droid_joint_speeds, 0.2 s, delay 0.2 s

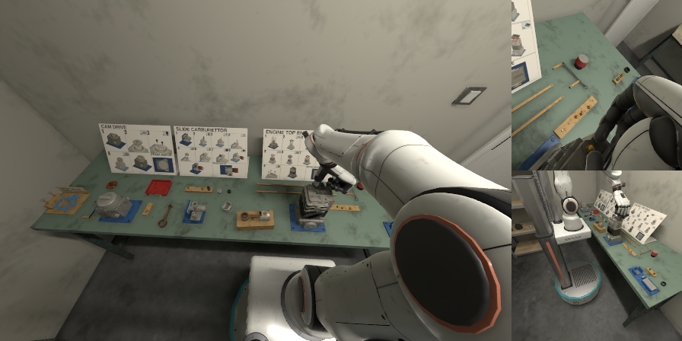R joints 2 -9 133 -53 63 77, 447 -106 1042, -6 12 -99, 25 -96 -13, 3, tips 24 49 154, 26 85 156, 9 62 105, -14 57 93, -30 56 84. Torso joints 571. Base. Head 3 49. Camera 17 160 1634, 65 3 -76, 5 -100 0

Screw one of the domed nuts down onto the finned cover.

[0.30, -0.13, 0.11, 0.75, -0.66, -1.63, 0.98, 0.000, 0.000, 0.000, 0.000, 0.000, 0.000, 0.000, 0.000, 0.000, 0.000, 0.000, 0.000, 0.000, 0.000, 0.000, 0.000, 0.000, 0.000, 0.00, 0.00, 0.00]
